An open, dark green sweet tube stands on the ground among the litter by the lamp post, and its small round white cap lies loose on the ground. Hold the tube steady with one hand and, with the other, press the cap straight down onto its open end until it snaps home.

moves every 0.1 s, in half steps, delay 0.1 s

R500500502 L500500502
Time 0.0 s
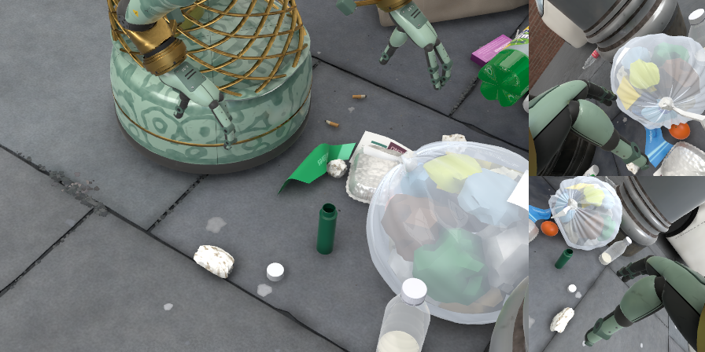C548 R476713464500600500582500443081t513490603i518589604m503590605e480628453 L557710494500600500418500557080t513510603i518411604m503411605e553626543

hold
R500504500 L500498502
R500510500e502510500 Le500504502
R500516502e502516500 Le499506504
R500520502e502520500 Le499506504
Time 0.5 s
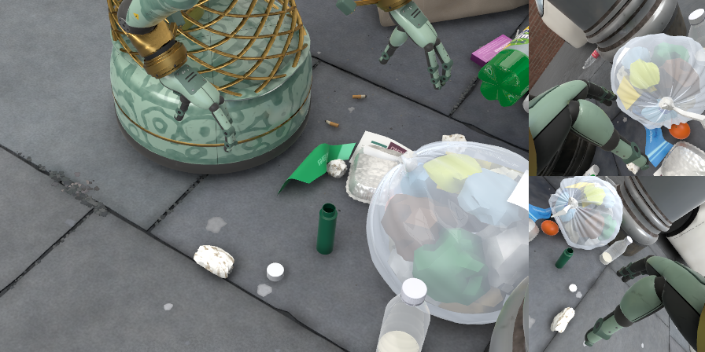C548 R476715464500600500582500443081t513490603i518589604m503590605e480631453 L557710494500600501418500557080t513510603i518411604m503411605e553627543

R500522502e502524500 Le499506506
R500528500e502528500 Le499508506
R500532500e502532500 Le498510508
R500534502e500536500 Le498510510
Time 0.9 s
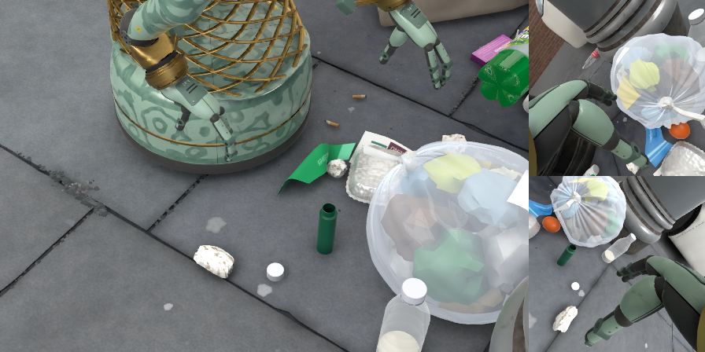C548 R476722464500600500582500443081t513490603i518589604m503590605e480637453 L557710494500600500418500557080t513510603i518411604m503411605e553628545

R500536502e500538500 Le498512510
R500540502e500540500 L500498500e497512512
R500542500e500542500 Le495514511
R500542500e500542500 Le495514513
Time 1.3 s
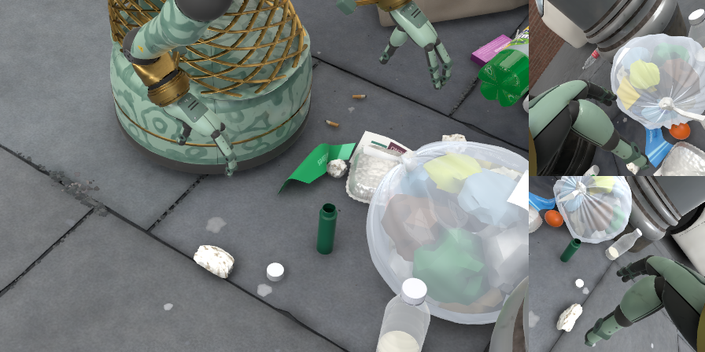C548 R476731464500600500582500443081t513490603i518589604m503590605e480646453 L557710494500600500418500557080t513510603i518411604m503411605e553630548

R500542502e500544500 Le497516514
R500542502e500544500 Le497518514
R500542500e500542500 Le495518513
R500540500e502540500 Le495520513
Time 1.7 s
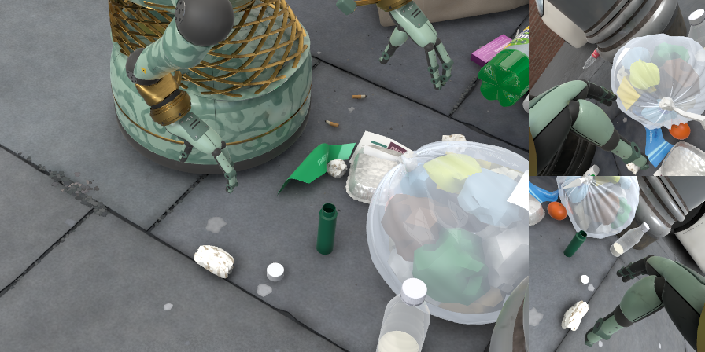C548 R476740464500600500582500443081t513490603i518589604m503590605e480655452 L557710494500600500418500557080t513510603i518411604m503411605e552633551

R500538502e502538500 L500500502e497522514
R500534502e502536500 Le497522514
R500530500e502532502 Le495522513
R500528500e502530502 Le495522511
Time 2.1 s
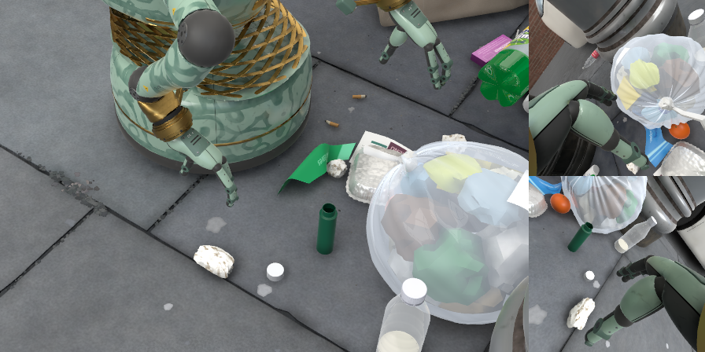C548 R476748464500600500582500443081t513490603i518589604m503590605e480663453 L557710494500600500418500557080t513510603i518411604m503411605e551638554

R500524502e502526500 Le498520508
R500520500e502520500 Le499514506
R500516500e500516500 L500502502
R500510500e500510500
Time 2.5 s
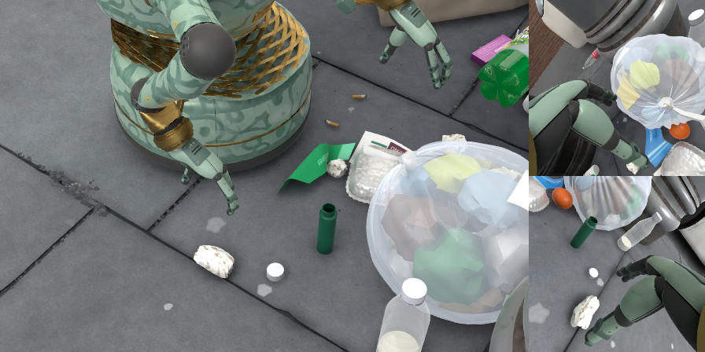C548 R476753464500600500582500443081t513490603i518589604m503590605e480668453 L557710494500600501418500557080t513510603i518411604m503411605e550641556

Re502504500
hold
hold
R520506492500492500500t500505501i500495501m500494500 L490532508493498505500t500495501i500505501m500506500
R541514483500484500500t500512501i500488501m500488500 L478566514484496509500t500488501i500512501m500512500
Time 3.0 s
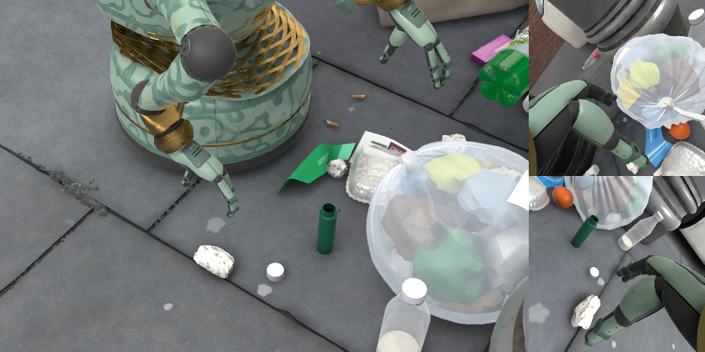C548 R477753464500600500583500444081t513490603i518589604m503589605e482668453 L557710494500600500417500556080t513510603i518411604m503411605e551642556

R553518475498478500500i500487501m500488500 L471588518479496512500i500513501m500512500
R557520474498474500500t500511500i500489500m500489500 L467598519476494515500t500491500m500507500e533562483
R557524474500474500500t500511501m500497500 L463604516474494517500t500489501i500506501m500503500e542588485
R552526477500474500500t500503500i500499500m500498500 L463604510471494518500t500497500i500502500m500503500e540608487
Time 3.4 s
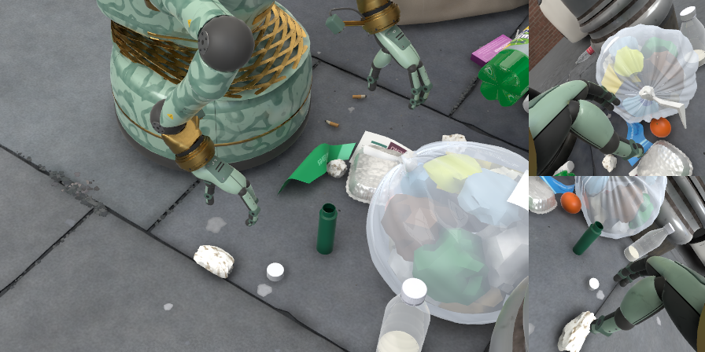C548 R489758458500600500591500459059t513503605i518574606m503576605e489666457 L551730497490598484415500553061t513498605i518425606m504423605e557654553

R546528480498472500500t500512500i500494500m500496500 L462602504469494520500t500489500i500506500m500504500e532620493
R539528482498472500500t501524496i500485499m500491499 L462598495467492519500t501475496i500516498m500509499e523626499
R535530483500474500500t500503500i500498500m500498500 L466592488467492519500t500497500i500500499m500502500
R530532486500474500500t500491500i500505500 L468584480465494519500t500509500
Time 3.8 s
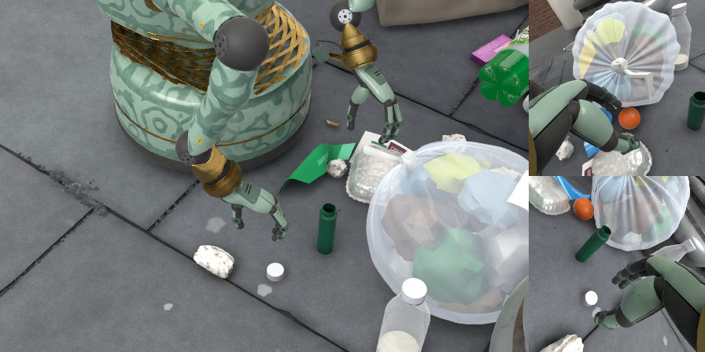C548 R498764454499600500598501479034t513520604i518564605m503570605e492670458 L542752496478589461413499548035t513480604i518436605m504429605e562681552

R525534489500474498500 L469572473465494519500i500491500
R518536492498474498500 L473562465465494517500
R512536494498474500500 L477550456468494513500
R509532496500476500500 L480538450471494512500
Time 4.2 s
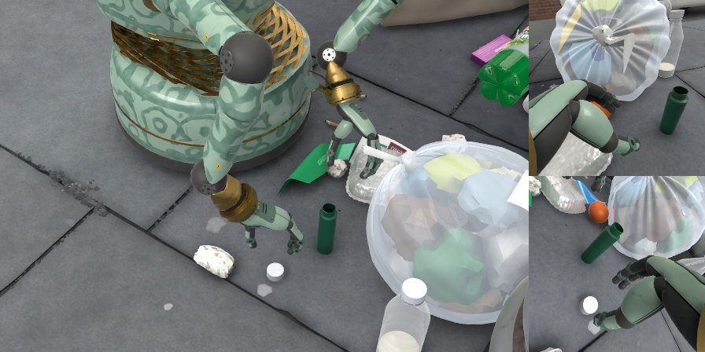C548 R503772451500600500600500499053t513507605i518572606m503572605e493678459 L535767489469573439410499544054t513494605i518428605m504427605e556702554

R505526497500482500500 L487524458475496509500
R502518500500488500500 L493512468482496506500
R502508502 L496504481
R500502500
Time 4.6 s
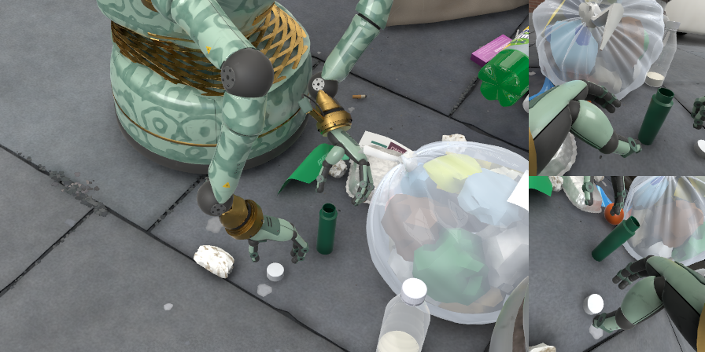C548 R504777451500600500599500512053t513507605i518572606m503572605e493683459 L532772480467560427409500541054t513494605i518427605m504427605e549710553

R500500500
L502498500
R500502502t500504500i500497500m500496500 L501500496t500496500i500505500m500504500
R500516500498500500500t500505500i500496500m500495500 L495506476t500495500i500506500m500505500
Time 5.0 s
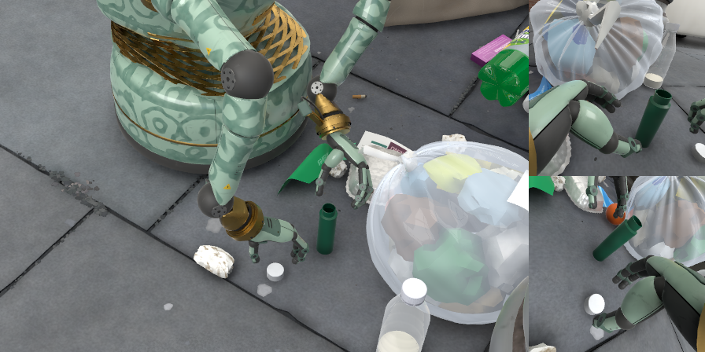C548 R504777451500600500599500511053t513507605i518572606m503572605e493683459 L532771480467560427409500541054t513494605i518427605m504427605e549710552

R500532498t500505500i500496500m500495500 L488514454t500495500i500505500m500505500
R500536498t500501500i500499500m500499500 L483516449t500498500i500501500m500501500
R500532500t500505500i500497500m500498500 L484512453t500494500i500504500m500502500
R500524500t500502500i500497500m500496500 L487508466t500496500i500505500m500505500
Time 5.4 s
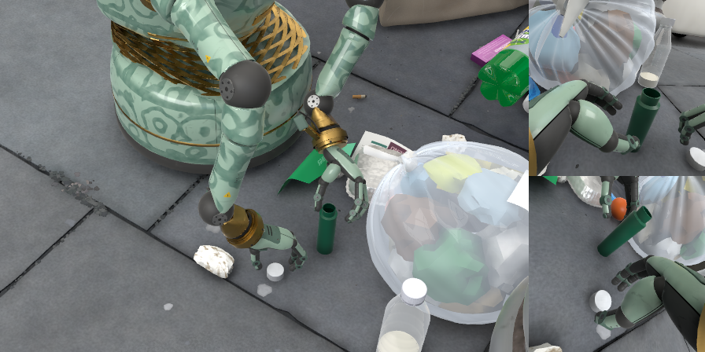C548 R504784451500600500599500512045t513511605i518568606m503568605e492690460 L530774471467560427409500541045t513490605i518433605m504432605e539713546

R500516500t500504500i500495500m500495500 L490506479t500496500
Rt500504500i500495500m500495500 L494504490t500496500i500505500m500505500
Rt500504500i500494500m500495500 Lt500496500i500505500m500505500
Rt500504500i500494500m500495500 Lt500496500m500505500
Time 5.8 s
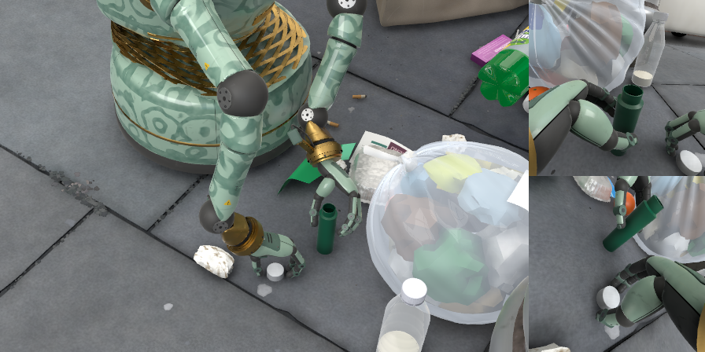C548 R504787451500600500599500511035t513515605i518563606m504563605e491693460 L528776466467560427409500541034t513485605i518439605m504437605e535714545

R500500500t500504500i500494500m500495500 Lt500495500i500504500m500505500
Rt500504500i500494500m500495500 Lt500495500i500504500m500505500
Rt500505500i500494500m500495500 Lt499500500i500499500m500505500
Rt500500499i500499500m500495500 L500498500t500496499i500502499m500501499
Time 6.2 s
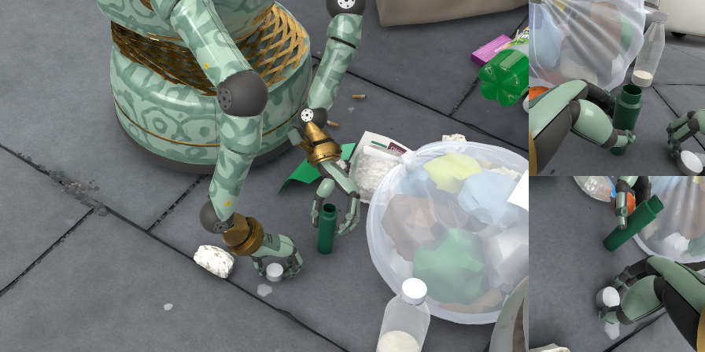C548 R505787450500600500599500511026t513518605i518558606m504556605e491693460 L528776466467560427409500541027t513482605i518442605m504442606e535714545

Rm500495500 Lt500491498i500504499m500501499
Rt500506499i500495499m500499500 Lt501485496i500508498m500502498
Rt501512498i500492498m500499499 Lt501487497m500504499
R500494502t500511499 Lm500505498
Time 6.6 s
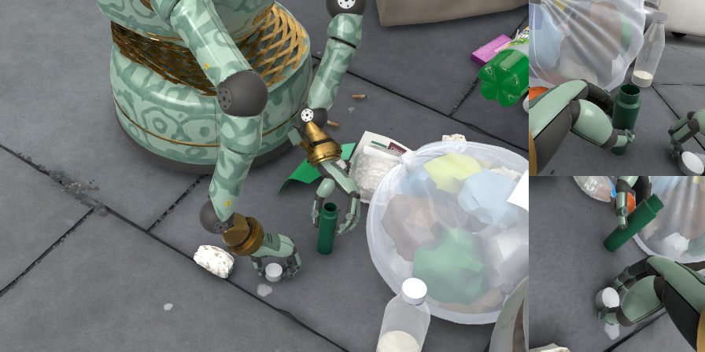C548 R505787450500600500599500511025t513518604i518556606m503554606e491693460 L528776466467560427409500541025t513480604i518442605m504442605e535714545

R502472502t500511498 Li499508498
R505446503500500498500t501511498i499492498m500497499
R511424507505500495500 Lm500505499
R520412513510500492500t502512497i499491497m500496498 L500500500500502498500
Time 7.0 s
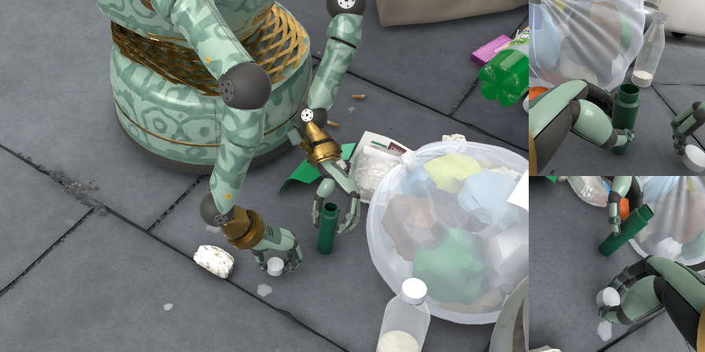C548 R505779451501600500599499511024t512519605i518556606m503555605e493682459 L528775466467560427409500541025t513480604i518442605m503442605e535714545

R528412521510500490500t502514497i499490497 L500500500502502498500
R539418527512500491500
R550428532512500491500 L498498500
R557440538513500489500 L498498500502500498500
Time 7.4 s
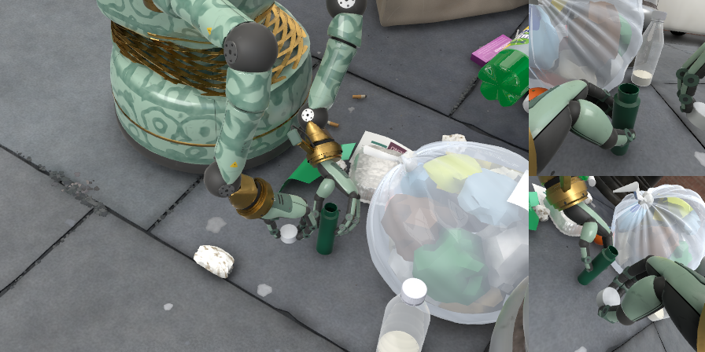C548 R513760456508599508599491511023t513519605i517556606m503554605e495667461 L528776466467561428409500542025t513480604i517442605m503442605e535713544

R561466540510500490500
R556492535508500494500
R536512523505500495500 L500500498
R516520512
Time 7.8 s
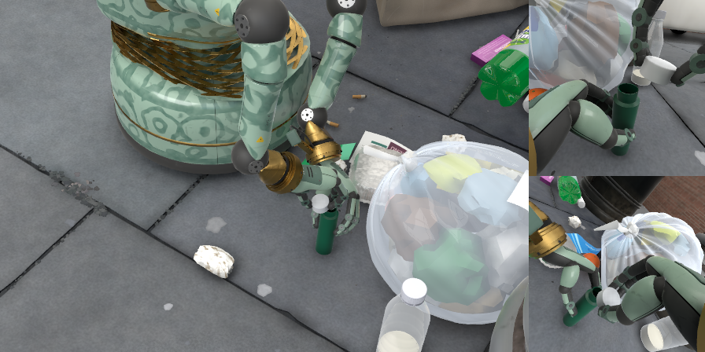C548 R525755464514598515598485510023t513519605i517556606m503554605e499665465 L527776466467562429409500542025t513480604i517442605m503442605e535713544

R505514505
hold
R500500500
hold
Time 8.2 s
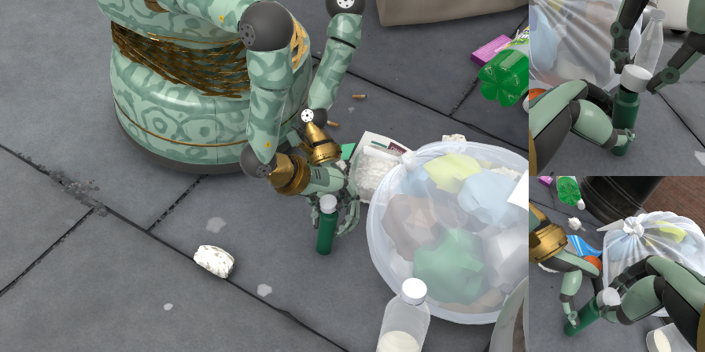C548 R527757464515598516598484510023t513519605i517556606m503554605e499667465 L527776466467562429409500542025t514480604i517442605m503442605e535713544

R500500500 Lt499488497
R502502498503498505500
R507504495506498510500
R505506497505498507500
R500508500
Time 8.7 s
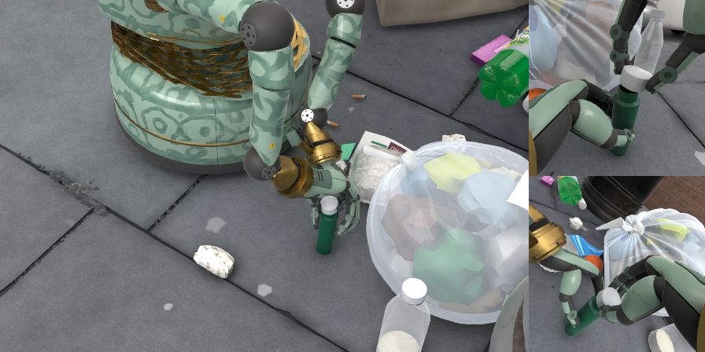C548 R527758464510598519599488510023t513519605i517556606m503554605e500667465 L527776466467562429409500542025t513480604i517442605m503442605e535713544

R501506504
R505502507498500502500
R505502507495500505500
R503506505490500508500
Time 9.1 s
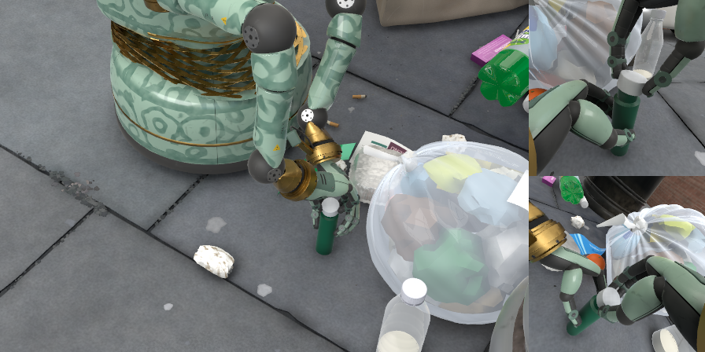C548 R528759465509598518599489511023t513519605i517556606m503554605e501668466 L527776466467562429409500542025t513480604i517442605m503442605e535713544

R502508502483500512500
R502506502478500516500
R501502504485500511500t500514496
R500500502
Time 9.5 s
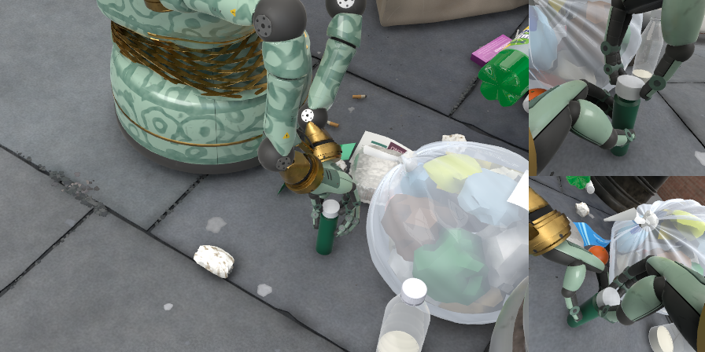C548 R528761465499600506599500512023t513519605i517556606m503554605e505665471 L527776466467562429409500542025t513480604i517442605m503442605e535713544

hold
hold
R500504502496500501500
R500508502t501511498i500492498m500498499
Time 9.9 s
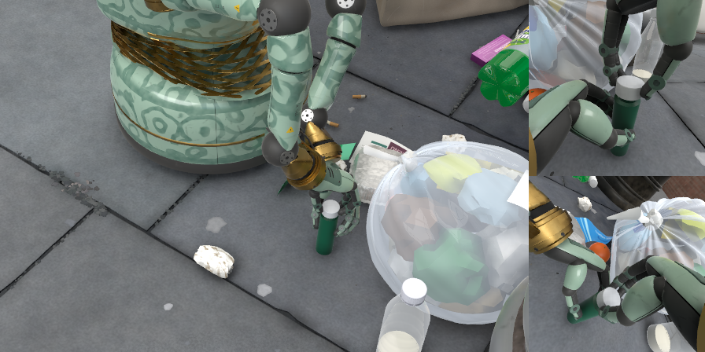C548 R528761465498600505599501511023t512519604i517556606m503554605e505665472 L527776466467562429409500542025t513480604i517442605m503442605e535713544

Rt500504500i500497500m500499500
R498500502498500500500t500499500i500501500m500501500
Rt500498500i500502500m500502500
R500500500t500497500i500503500m500504500
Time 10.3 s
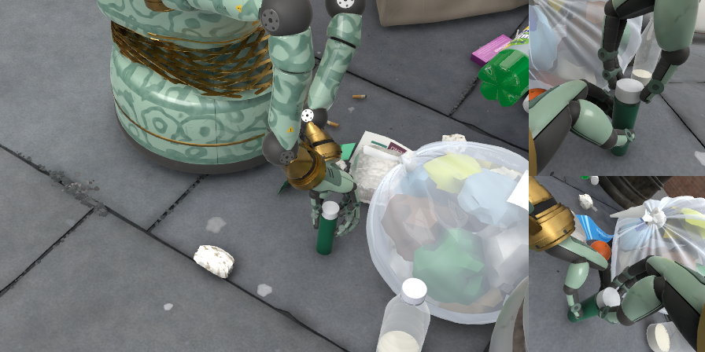C548 R528762465498600503599502511026t512518605i518557606m503555605e506666472 L527776466467562429409500542025t513480604i517442605m503442605e535713544

Rt500496500i500504500m500505500
Rt500495500i500508499m500508500
Rt501498500i500506499 Lt498488497
hold
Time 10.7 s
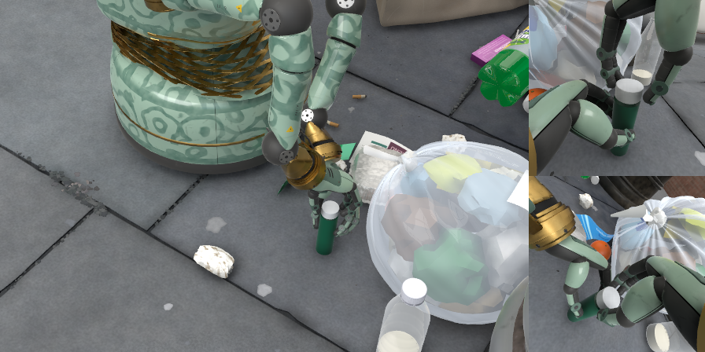C548 R528762465498600503599502511036t512514604i518563605m503562605e506666472 L527776466467562429409500542025t513480604i517442605m503442605e535713544

Ri500501500
R500498502
R498486502
R498474502t500505500i500496500m500496500
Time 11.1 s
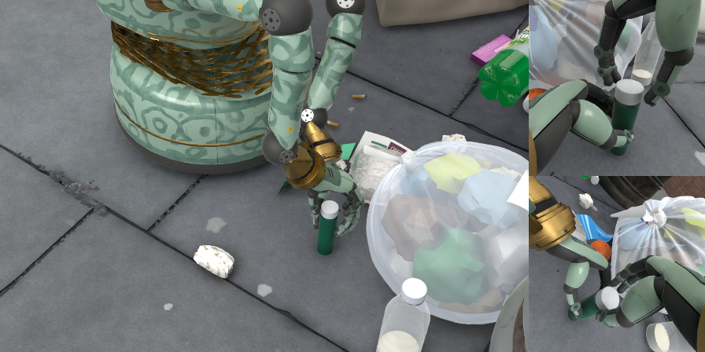C548 R528761465498600503599502511039t513514604i518565605m503564605e506665472 L527776466467562429409500542025t512480604i517443605m503442605e535713544

R498476502497500497500t500512500i500488500m500488500
R495484503495500497500t500512500
Rt500511500i500488500m500489500 Lt501488497
R500498500498500500500t500503499i500498499m501499499
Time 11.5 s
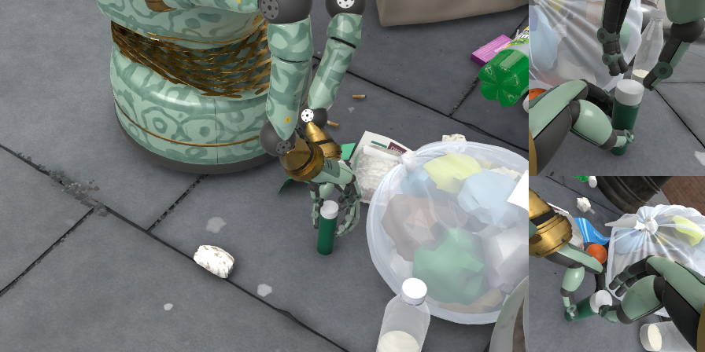C548 R527757465500600500599500511018t513524605i518555605m503554605e506661474 L527776466467562429409500542025t512480604i517443605m503442605e535713544

R500502500t500501500i500497500m500498500
R500504502t500501500
R500504502t500506499i500495499m500497500
R500504500t500501500i500499500m501500500
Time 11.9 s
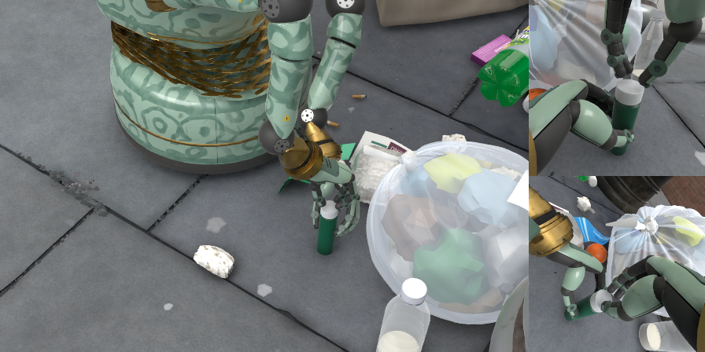C548 R527757465500600500599500511012t513527604i518551605m503551605e506662474 L527776466467562429409500542025t512480604i517443605m503442605e535713544

R500506500t500504499i500497499m500498500
R498510502t500500501i500500501
R498512502t500503500i500499500m500499500
R498516502t501507498i500496499m500498499
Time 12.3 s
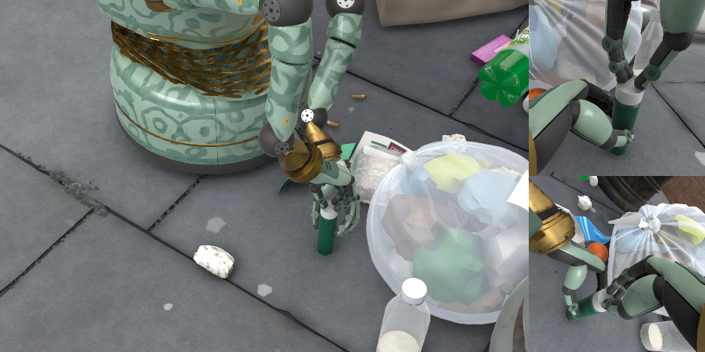C548 R527759465500600500599500511006t513530604i518548605m503549605e506663473 L527776466467562429409500542025t512481604i517443605m503442605e535713544

R498520502t501510496i499494498m500497499
R498522502t500506498i500497499m500498500
hold
R496520501
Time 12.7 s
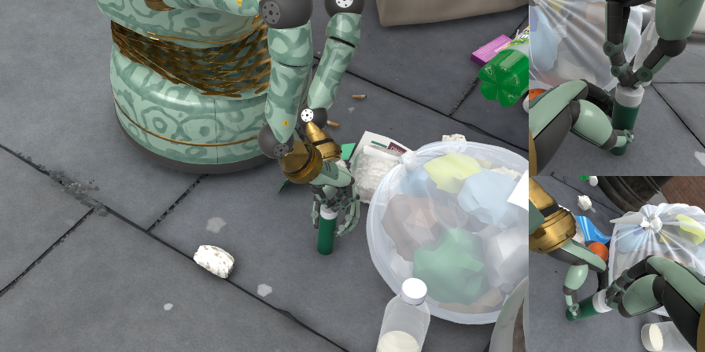C548 R527759465500600500599500511000t513536602i517544603m503545603e506664473 L527775466467562429409501542025t512480604i517443605m503442605e534713544

hold
Rt500501500
R496518501t500500501i500501501m500502501 Lt501491499i500506499m500504499
R494504501t500493502i500507502m500507502 Lt500497500i500502500m500501500
R494486501t499481503i500518503m500514502 Lt500501500i500499500m500499500
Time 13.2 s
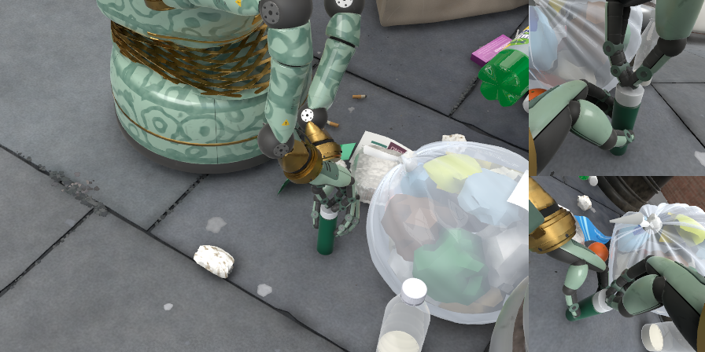C548 R527759465500600500599500511000t513536602i518545604m504547604e506664473 L527776466467562429409500542026t512481605i518443605m503442605e534713544

R492466498t500474502i501523502m500522502 Lt500502500i500498500m500498500
R491452496t500478501i500519501 L500498502t500503500i500496500m500496500
R485450493m500512500 Lt500504500i500496500m500495500
R481454492i500505499 Lt500511500i500488500m500487500
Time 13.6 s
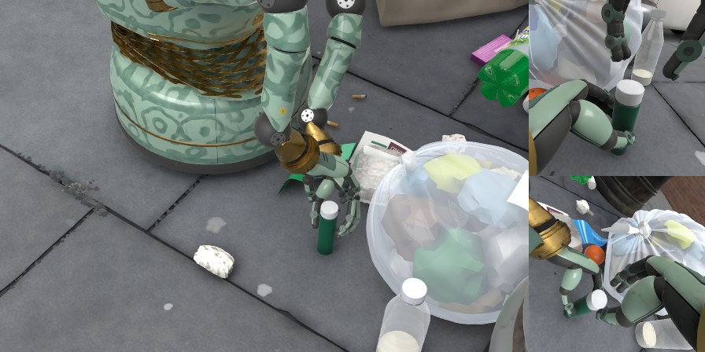C548 R525751464500600500599500511044t513511605i518568606m504568606e503655474 L528776466467562429409500542033t512484605i518439605m503438605e535713544

R478458489 L500498500t500513500i500486500m500486500
R474460488 L502498502i500488500
R471464485 L505496513
R467468484 L512490529t501503500
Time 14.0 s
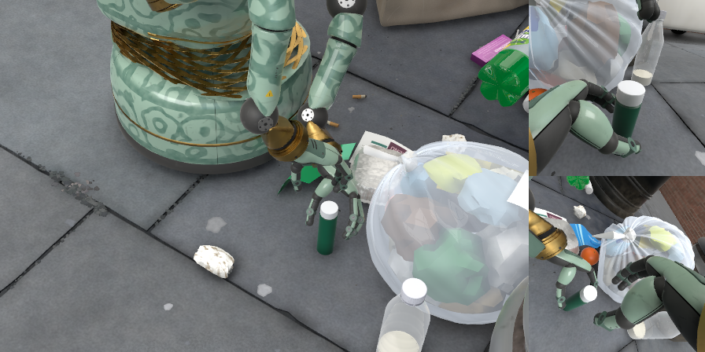C548 R519742461500600500599500511049t513509605i518570605m504570605e498647473 L528775467467562429409500542058t512496605i518425605m503425606e536713545

R463472483 L518482547
R463474481 L521474560
R465478482 L520466564e564474541
R469484485 L519460562e558472542
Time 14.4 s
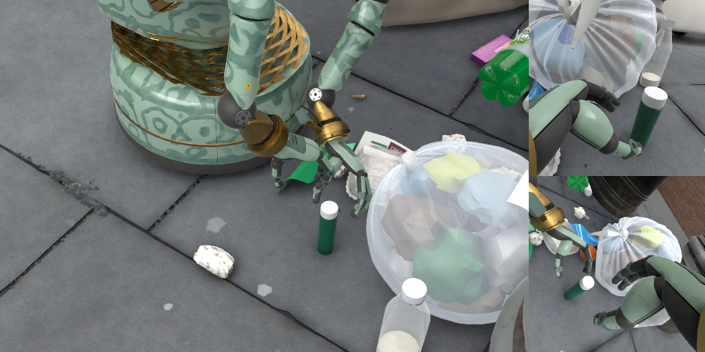C548 R511736458500600500599500511049t513509605i518570605m504570605e492643472 L532770479467562429409500542060t513498605i518425605m503425605e550708551

R474488488 L513460550e543474534
R482492490 L508468537
R491496496 L504482519
R496500499 L501494506
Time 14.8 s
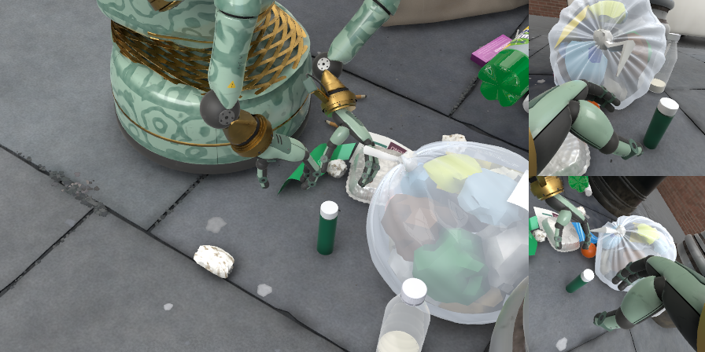C548 R507734456500600500599500511049t513509605i518570605m504570605e490641471 L535763487468562429409500542060t513498605i518425605m503425605e557703557

hold
hold
hold
hold
